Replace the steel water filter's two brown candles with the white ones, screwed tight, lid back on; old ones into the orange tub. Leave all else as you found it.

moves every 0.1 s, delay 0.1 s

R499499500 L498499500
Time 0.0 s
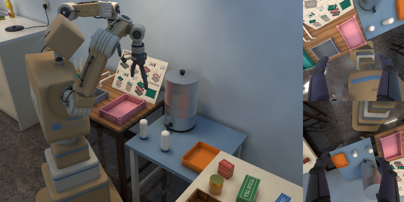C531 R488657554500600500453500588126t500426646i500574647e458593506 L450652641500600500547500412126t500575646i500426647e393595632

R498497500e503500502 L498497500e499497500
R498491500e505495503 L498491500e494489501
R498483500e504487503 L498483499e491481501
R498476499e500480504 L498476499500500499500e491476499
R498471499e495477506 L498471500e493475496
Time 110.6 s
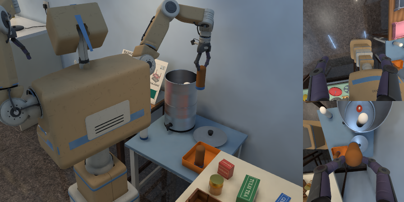C531 R574667607499600501577500564037t500473645i500527646e522583585 L352623534500600500576500565126t500575646i500426647e375565476

R516542456499516499500
R512545457499515500500
R509545459499514500500
R507547458500514500500
R505548458500513499500
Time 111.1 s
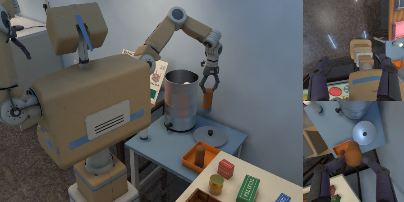C531 R581692585499600500592501540037t500473645i500527646e531593588 L352623534500600500576500565126t500575646i500426647e375565476

R503549460499512499500
R502549463499512499500
R501551466500512500500
R501550472500511500500
R500547481500509499500
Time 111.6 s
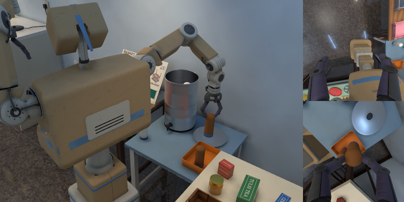C531 R582719566499600500598501518037t500473645i500527646e545611586 L352623534500600500576500565126t500575646i500426647e375565477

R499541489500507499500
R500529495500504499500
R500518498
R500508499501501500500
R500501499
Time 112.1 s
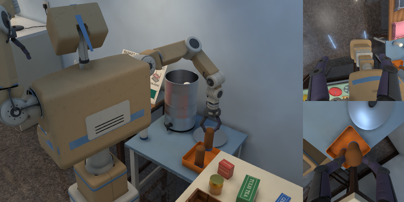C531 R582737562500600499600500509037t500473645i500527646e550627583 L352623534500600500576500565126t500575646i500426647e375565477

hold
hold
hold
hold
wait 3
R500497500
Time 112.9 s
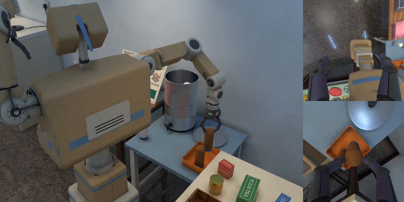C531 R582738562500600500600500509037t500473645i500527646e550628583 L352623534500600500576500565126t500575646i500426647e375565477

hold
R500498499
hold
hold
R500508499
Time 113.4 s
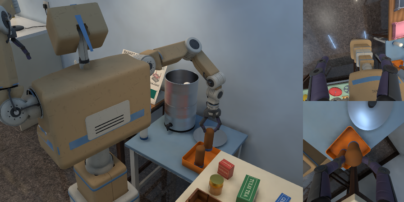C531 R582737562500600500600500509037t500473645i500527646e550628583 L352623534500600500576500565126t500575646i500426647e375565477

R499519498
R499527498
R500528498500500499500
R500524498
R499516499
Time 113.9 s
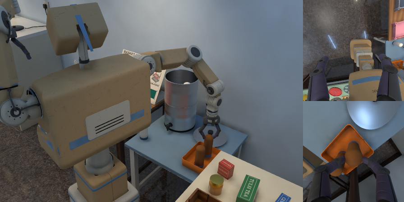C531 R582750562500600500600500509037t500473645i500527646e551638581 L352623534500600500576500565126t500575646i500426647e375565477

R499510499
R500505499
hold
R500500499500500500500
hold
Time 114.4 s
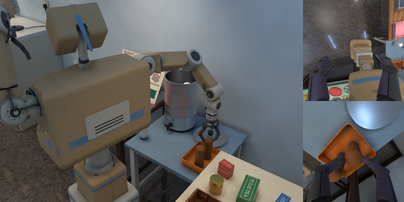C531 R582754562500600500600500509037t500473645i500527646e551642580 L352623534500600500576500565126t500575646i500426647e375565477

hold
R500499499t500521493i500468488
R500497499t500507498i500489497
R500496499t500499500i500501500
R500494499t500497500i500503500
R499487499t500495500i500504500
R498480500500499500500t500488500i500512500
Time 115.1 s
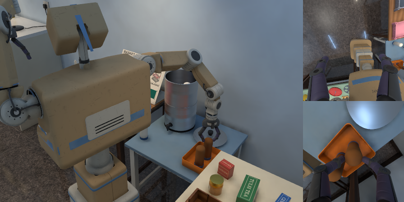C531 R582753562500600500600500509042t500470646i500529647e551641580 L352623535500600500576500565126t500575646i500426647e375565477

R491475505t500490500i500510500
R482472512500499500500t500494500
R468474519500498500500
R456479526
R449487528
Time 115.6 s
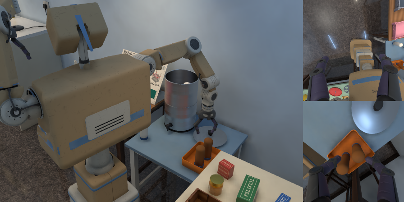C531 R575741567501600500599499511062t500460646i500539646e549624584 L352623534500600500576500565126t500575646i500426647e375565477

R446494529499499501500
R445501528
R444504527500498500500
R445503524500496500500
R443499524500495500500
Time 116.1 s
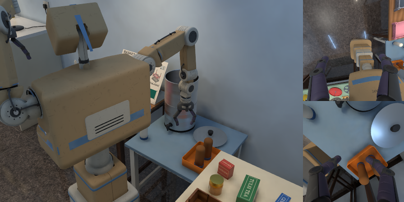C531 R547739583501600500599499513063t500460646i500539646e545613586 L352623535500600500576500565126t500575646i500426647e375565477

R443493525500493500500
R443489525500491500500
R444488525500490500500
R445489525500490500500
R447495525500491500500
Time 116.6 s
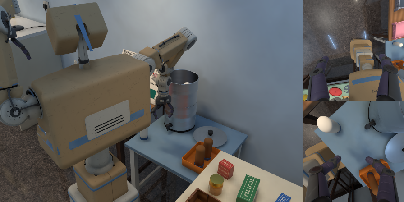C531 R517737597500600500596500527063t500460646i500539646e545619588 L352623534500600500576500565126t500575646i500426647e375565476

R450503524500493500500
R460514519500495500500e482570506
R470521512500496499500e477553507
R482522506e480532506
R492519502501498499500
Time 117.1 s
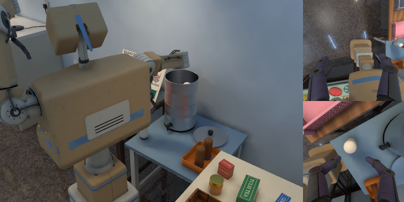C531 R494741609500600500593501538063t500460646i500539646e539649592 L352623535500600500576500565126t500575646i500426647e375565476

R498510500501499500500
R500503498
hold
hold
hold
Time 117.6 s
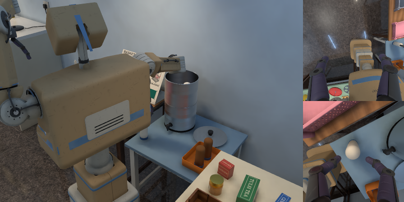C531 R491746610500600500592500539063t500460646i500539646e536654592 L352623534500600500576500565126t500575646i500426647e375565476

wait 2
R499505500t500505500i500495500
R497511500
R497514500t500505500i500495500
R498514500t500505500i500495500
R499511499i500495500
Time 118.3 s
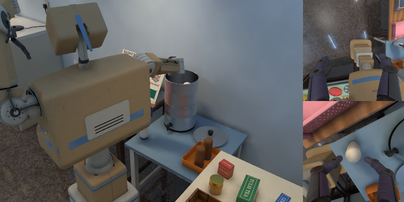C531 R491751610500600500592500539054t500464646i500535647e535657592 L352623534500600500576500565126t500575646i500426647e375565476

R500506499t500504500i500495500
R500502499t500504500i500495500
Rt500504500i500495500
Rt500504500i500495500
Ri500493499
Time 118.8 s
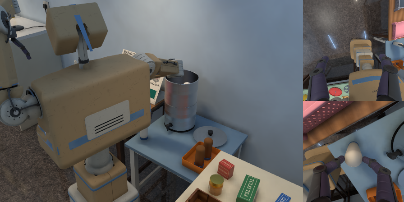C531 R490755610500600500592500539041t500471646i500529647e534659592 L352623534500600500576500565126t500575646i500426647e375565476

Rt500514496i500478493
Rt500524491i500464484
Rt500528489i500461481
Rt500529489i500460481
Rt500528489
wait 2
R501489499
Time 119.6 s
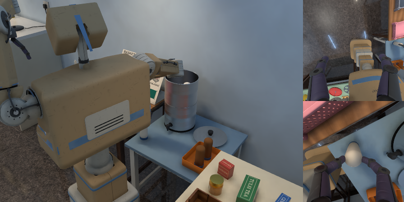C531 R490755610500600500592500539037t500473645i500526646e534659592 L352623534500600500576500565126t500575646i500426647e375565476

R502478499
R506465500500502500500
R512455500500503500500
R521447502500504500500
R527444504500505500500
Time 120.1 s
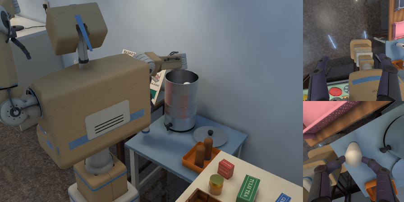C531 R494739611500600501593500536037t500473645i500526646e538650592 L352623535500600500576500565126t500575646i500426647e375565476

R530442506499507499500
R529441508499508500500
R524440509499508500500
R518439510499508500500e503451484
R514438512499508500500e496450485
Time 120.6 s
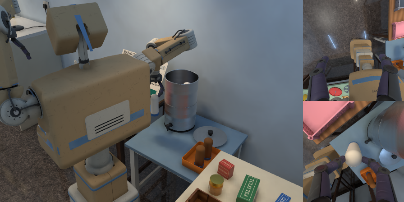C531 R508709615500600500597500524036t500473645i500526646e546619587 L352623534500600500576500565126t500575646i500426647e375565476

R510437514500508500500e488447486
R508437516500507500500e485453487
R509438516500506500500e479456487
R512440517500505500500e476460488
R515440519500505500500
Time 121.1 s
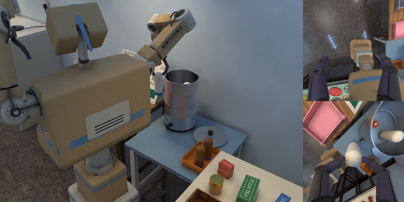C531 R514677623500600500599500511036t500473645i500526646e541592578 L352623535500600500576500565126t500575646i500426647e375565476

R520443522500504500500
R525447524500504500500
R529458528500503500500
R531468532500503499500
R532484536500503499500
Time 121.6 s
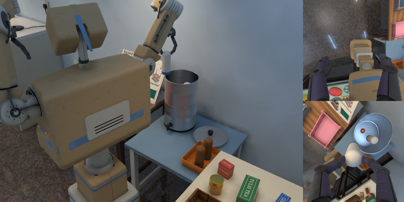C531 R527652637499600500600501504036t500473645i500526646e525579578 L352623534500600500576500565126t500575646i500426647e375565476

R531498538501503499500
R528511534501503499500e488534535
R524520526e501534525
R516521514502502500500e506527516
R509519506502502500500e507518508
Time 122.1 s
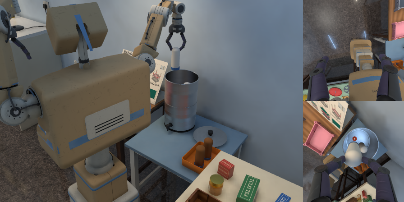C531 R541656654500600498600500500036t500473645i500526646e513591597 L352623535500600500576500565126t500575646i500426647e375564476

R503510501
hold
R499499498
hold
hold
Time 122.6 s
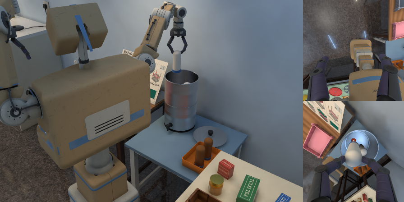C531 R542660656500600500600500499036t500473645i500526646e515595598 L352623534500600500576500565126t500575646i500426647e375565476

hold
R500497497
hold
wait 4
R499498497
hold
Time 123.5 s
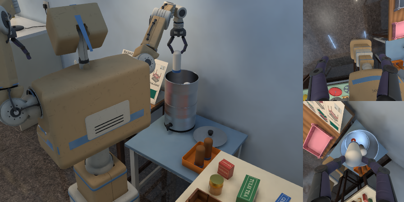C531 R542660656500600500600500499036t500473645i500526646e515595598 L352623535500600500576500565126t500575646i500426647e375565476

hold
hold
R499507497500496500500
R499519497500492500500
R500530497500488500500e511503498
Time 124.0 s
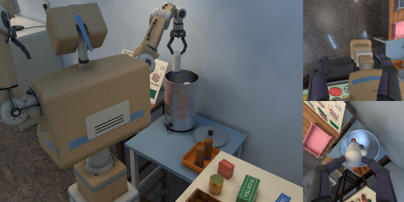C531 R542663655500600500600500503036t500473645i500526646e515595598 L352623534500600500576500565126t500575646i500426647e375565476

R499537497500485500500e513504497
R499540497501483500500
R499541497501482500500
R499540498501482500500
R500538498501484500500e503515506
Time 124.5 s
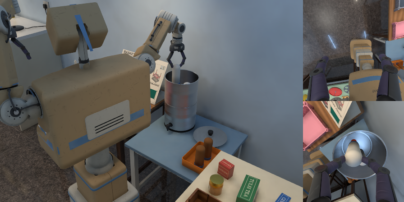C531 R542685655500600499595500531036t500473645i500526646e521599598 L352623534500600500576500565126t500575646i500426647e375565476

R500534498501486500500e500515507
R500529497501487500500e499514507
R500524498501490501500
R500519498501494501500
R500514498501497500500
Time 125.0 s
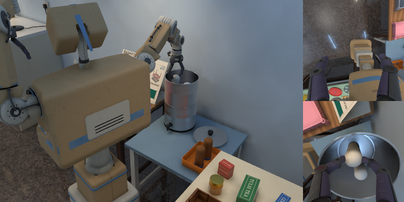C531 R542702655500600500586500552036t500473645i500526646e522606601 L352623534500600500576500565126t500575646i500426647e375564476

R500509498
R500504498
hold
hold
R500499497500508500500
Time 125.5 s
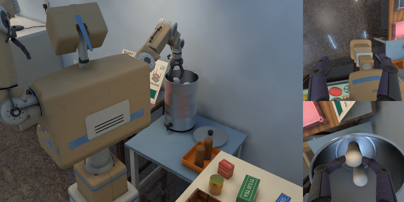C531 R542706655500600500585500553036t500474645i500527646e522609602 L352623534500600500576500565126t500575646i500426647e375564476

R501499498499517501500
R501499498499527501500
R501499497500537500500
R501499497500547499500
R501499497500553500500
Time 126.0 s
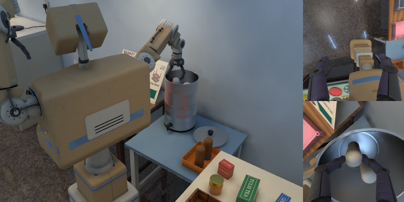C531 R542706655499600500599501511036t500474645i500527646e524611601 L352623534500600500576500565126t500575646i500426647e375565476

R500499497500556500500
R500499496500557500500
R500499496500556500500
R500499496499556500500
R499499496499558500500
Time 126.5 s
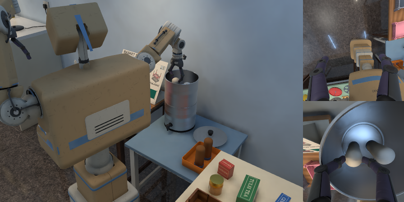C531 R542706655500600501562501422036t500474645i500527646e527614601 L352623535500600500576500565126t500575646i500426647e375565476

R499499496500557500500
R499498496500557500500
R499498496499557500500
R498499497499557500500
R498499497500556500500
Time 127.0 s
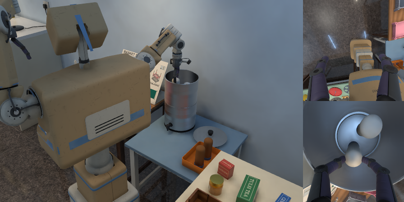C531 R542706655500600500464500407036t500474645i500527646e527617601 L352623535500600500576500565126t500575646i500426647e375565476

R498498497500556500500
R498499497500555501500
R498499498500555501500
R498498498500555500500e497500502
R498498498500555500500
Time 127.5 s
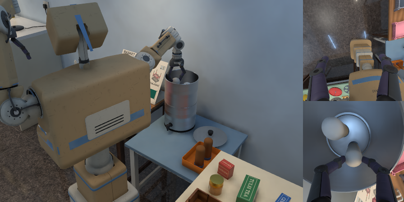C531 R542706655500600500401500484036t500474645i500527646e526621602 L352623534500600500576500565126t500575646i500426647e375565476

R499499498500555500500e497501502
R499499499500556500500
R499498499501555500500e499501501
R499498499501555500500e500498500
R500498499501556501500
